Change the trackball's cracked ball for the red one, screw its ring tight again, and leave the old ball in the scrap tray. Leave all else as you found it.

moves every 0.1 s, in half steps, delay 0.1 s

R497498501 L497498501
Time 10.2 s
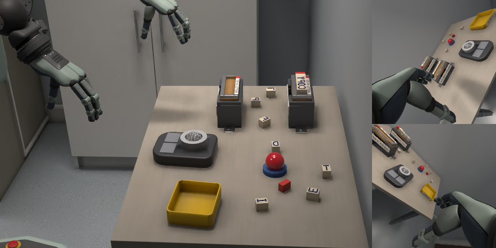C530 R443635503500600500593500463081t513490603i518589604m503590605r489590602e367562477 L481635586500600500407500536081t513510603i518411604m503411605r489410602e400549599

B504500500
B513500500
R502500501 B526500500
B537500500
B546500500
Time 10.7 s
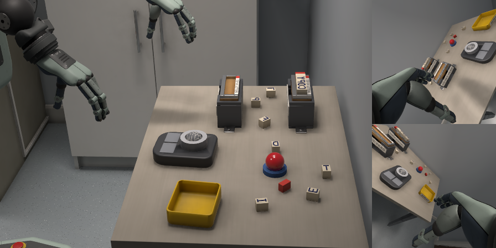C530 R451635500500600500593500463081t513490603i518589604m503590605r489590602e376562473 L489634583501600500407501536081t513510603i518411604m503411605r489410602e408549596

B550499500
B551499500
B546500500
R492496503 L494496504 B539500500
B528500500
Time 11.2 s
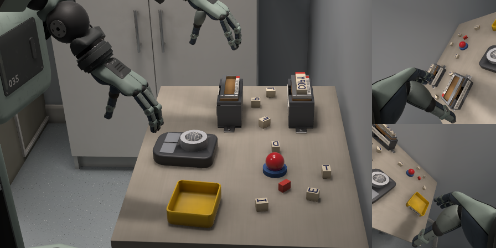C530 R475636490499600500593501463081t513490603i518589604m503590605r489590602e399562464 L513635573500600500407500536081t513510603i518411604m503411605r489410602e431549586

B516500500
hold
hold
hold
hold
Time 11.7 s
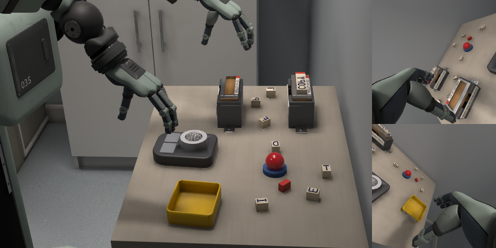C530 R477635489500600500593500463081t513490603i518589604m503590605r489590602e402562463 L516634572501600500407501536081t513510603i518411604m503411605r489410602e434549585

hold
hold
hold
hold
hold
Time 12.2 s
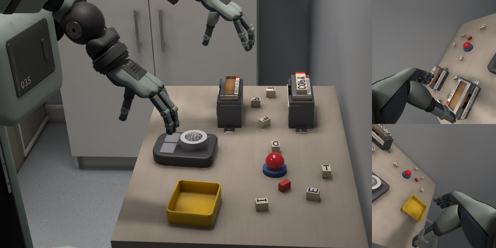C530 R478635488500600500593500463081t513490603i518589604m503590605r489590602e402562463 L516635572500600500407500536081t513510603i518411604m503411605r489410602e435549585

Rt515507502i501506498m500503500
R500500500t540532497i502517491m500513497r499506498 L500500500
Rt550559483i503524485m500523493r498518492
Rt534576466i504526479m500529487r497522488
Rt502570461m500523487r497523484
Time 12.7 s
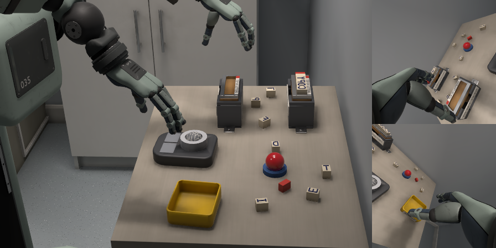C530 R478636488500600500593500463059t565539591i520610592m503611599r488605596e403562463 L517635571500600500407500536081t513510603i518411604m503411605r489410602e435549585

Rt485546473i502510490r498515488
Rt483523486i501503497m501507494r499505496
Rt492506497i501500500m501496503r500498502
Rt494496506i502492508m500457517r501478514
Rt490489513i502486511m500417499r504434509
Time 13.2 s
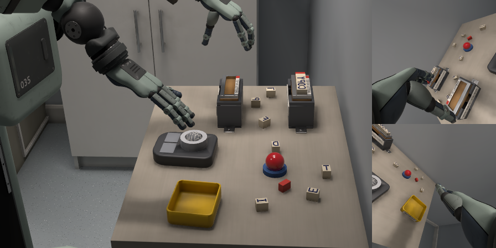C530 R478636488500600500593500463020t549584566i523617586m504615597r486613590e403562463 L517635571500600500407500536081t513510603i518411604m503411605r489410602e435549585

Rt483484514i502482513m501418465r505417476
Rt483487509i501486509m502449451r504438453
Rt487491505i500491505r502474455
Rt493498499
Rt497498500i500498500m500500494r500500494
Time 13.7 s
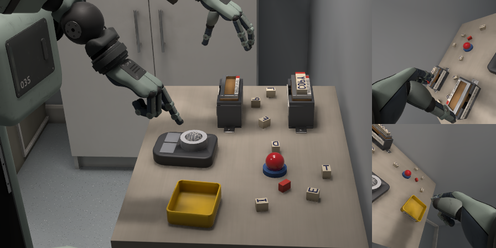C530 R478636488500600500593500463000t528568579i524593603m505533558r491531553e403562463 L517635571500600500407500536081t513510603i518411604m503411605r489410602e435549585

R499500502500498500500t500498501i500499500m500501496r500501496 L496500498500502500500t500499501i500502501m500502500r500502500
R497504505499486497500t500497501i500501499 L491504487500514500500t500496501m500501500r500503500
R496508507496470496500i500502499m500500498 L485508472500526500500t500486503i500507502m500504500
R496510509495462493500 L480510463500534500500t500499500i500501500m500502500
R496510509495462493500 L479512461500536500500
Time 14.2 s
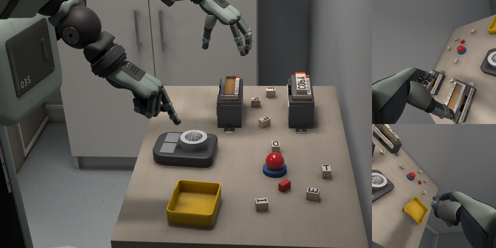C530 R478637490504600497599496483000t528565580i523590604m505534554r491532550e400564458 L514637565500600500416500554076t513503605i518415606m503414605r490413602e436549586

R496510509496460494500 L477512460500538500500t500506499
R496510509496460494500 L478512463498538499500i500499500
R496512509496462494500 L478512463498538499500
R495510511494462495500 L479512461500538500500
R497510510495460493500 L479514461499538502500
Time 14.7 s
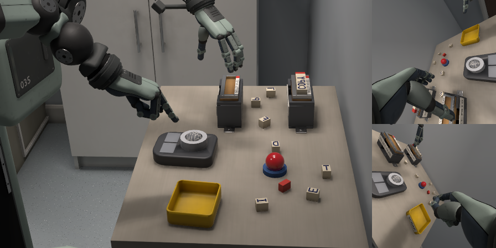C530 R477640491510599495598491519000t528565580i523590604m505534553r491532550e396571449 L509640554500600500439500579081t513508604i518413605m503414605r490413602e442550588

R496510509495460493500 L479514461499538502500
R496512509496462494500 L477518460500536500500
R496514509496460494500 L477520460500536500500
R496516509496460494500 L477522460498538499500
R497518510495460493500 L478526458498538499500
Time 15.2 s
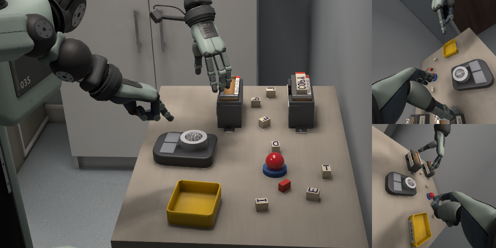C530 R477644493518598497584487553000t528565580i523590604m505534553r491532550e393580442 L504646543500600500470500595081t513508604i518414605m503414605r490413602e449553586

R497520510495462493500 L478532458500536500500
R496524509495462493500 L477536457500536500500
R496530509494462495500e510530485 L475542456500538500500
R495534511496460496500 L475546456500536500500
R497538510496460494500 L480544463499530502500
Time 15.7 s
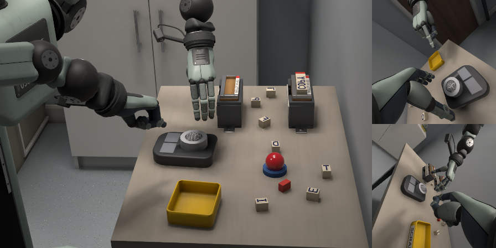C530 R476651495523597499563486577000t528565580i523590604m505534553r491532550e395587439 L498656532500600501499499600081t513508604i518414605m503414605r490413602e458560580

R497542510496462494500 L485536472497522501500
R497544510496466494500 L491520487
R497540510496472496500
R496524507497484496500 L496498503500500500500
L498498504
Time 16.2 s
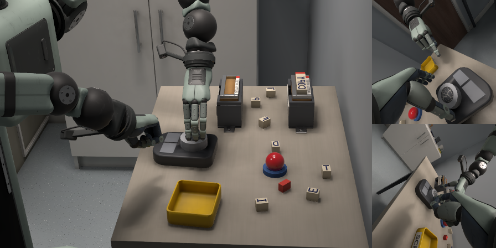C530 R476662497528596503539486591000t528565580i523590604m505534553r491532550e400591438 L497661528500600500509500600081t513508604i518414605m503414605r490413602e462564577

hold
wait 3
L498498504
R498496504 L497498505
hold
R498498504
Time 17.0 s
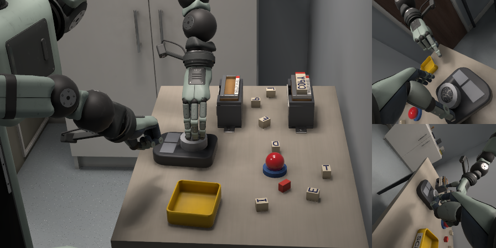C530 R476661497528596503539486591000t528565580i523590604m505534553r491532550e399591438 L496661529500600500509500600081t513508604i518414605m503414605r490413602e462564577

L499498502
hold
R501508507 L497508501t500495500i500502500m500504500r500504500
R506522519 L494528504501500498500t500494500i500504500m500505500r500505500
R511536528 L494542504t500494500i500504500m500505500r500505500
R513546533 L496544503t500495500i500504500m500505500r500505500
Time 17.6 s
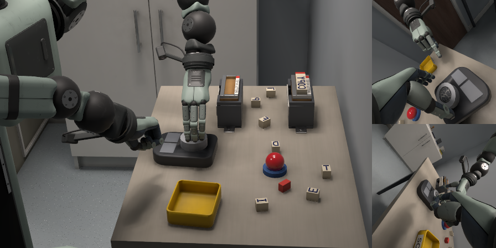C530 R477666500528596503539486591000t528565580i523590604m505534553r491532550e404592439 L496665529500600500509500600072t513502604i518418605m503418605r490417602e464566575

R512544530500502500500 L498532504t500494500i500505500m500505500r500505500
R509532522 L498514504t500494500m500505500r500505500
R504524515 Lt500494500i500504500m500505500r500505500
R501522512 Lt500494500i500505500m500505500r500505500
R500516509 Lt500494500m500505500r500505500
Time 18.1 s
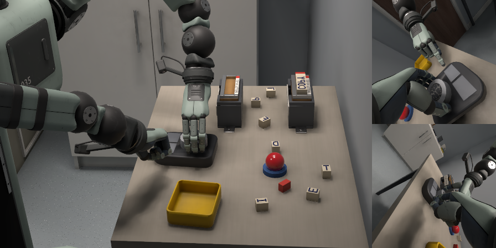C530 R479674505527596503540486591000t528565580i523590604m505534553r491532550e412596441 L496670529500600500509500600059t513495604i518423605m504424605r490424602e466568574

R500510504i501502498 L499500502t500499500i500504500m500505500r500505500
Ri502502498 Li500505500m500505500r500505500
Ri502503498 Lm500505500r500505500
Ri502503497 Li500505500m500499500r500505500
L499500502500498500500t500499500i500505500m500499500r500505500
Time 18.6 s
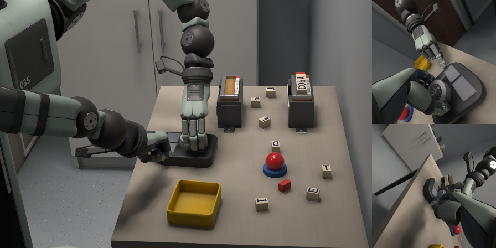C530 R480675506528596504540484590000t528565580i523591604m505534553r491532550e412597440 L495670529500600500509500600053t512495604i518430605m504429605r490432602e466569574

Ri502503496 L501500503500492500500t500497500i500501500m500501500r500503500
Ri502502496 L501500503500482500500t501487500i500505500m500505500
Ri502502497 L499498502500474500500t502474497i499512499m500508499
Ri502501499 L499498502500462500500t504463492i499519497m500511498r500505499
L500500500498452499500e478484496
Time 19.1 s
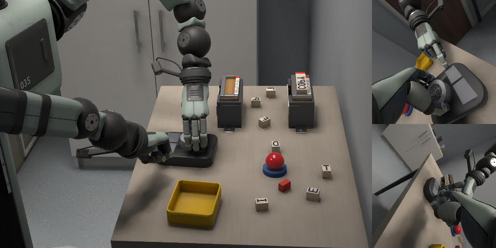C530 R480676506528596504540485590000t528565580i524593599m505534553r491532550e412597441 L495670529500600501491499600050t510493604i518431606m504429606r490434602e462566573

Ri502500501 L501500498498438499500t506464491i499520496m500513497e473480500
Ri502499501 L501500498500422500500e473478505
Ri502499502 L501500498500412500500r501505499e474480503
L500502500500410500500e482490496
L500502500500410500500e488502483
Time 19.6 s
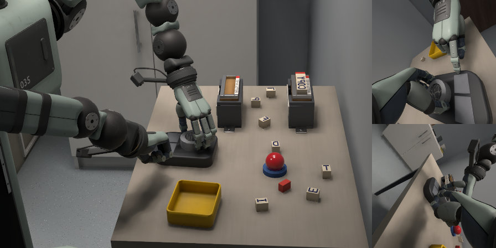C530 R480675506528596504540485590000t528565580i524593600m505534553r491532550e412597441 L496670528500600500435500576049t513492605i518432605m503430605r489436602e456561574

Ri502499501 L501502498500410500500e500516473
L501502498500408500500e505526462
Ri502500500 L501502498500408500500e509536455
Ri502500501 L501502498501414498500e517540457
L501502498500426500500e517540461
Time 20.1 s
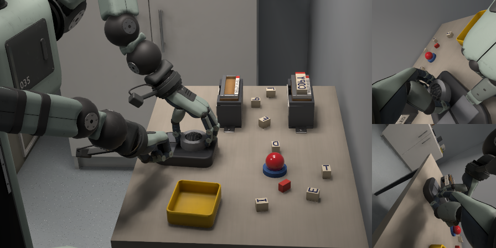C530 R480675506528596504540485590000t528565580i524593601m505534553r491532550e412597441 L497670528500600500400500505049t513492605i518432605m503430605r489436602e457568565

Ri502499501 L500502500500446500500e516532472
Ri502498501 L498502499500466500500
L498502499500482500500e510516489
hold
hold
